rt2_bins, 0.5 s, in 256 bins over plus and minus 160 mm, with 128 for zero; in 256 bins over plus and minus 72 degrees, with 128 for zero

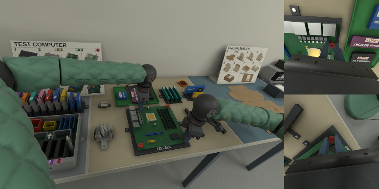R 494 -111 850, 0 0 -100, -90 44 0, 20. L 711 59 851, 0 1 -100, 98 -18 0, 20. Base. Camera 208 247 1380, 72 -27 -64, -23 -96 14

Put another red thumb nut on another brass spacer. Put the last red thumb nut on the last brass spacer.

0 128 129 128 128 128 25 218 129 128 128 128 128 24 218 128 128 128
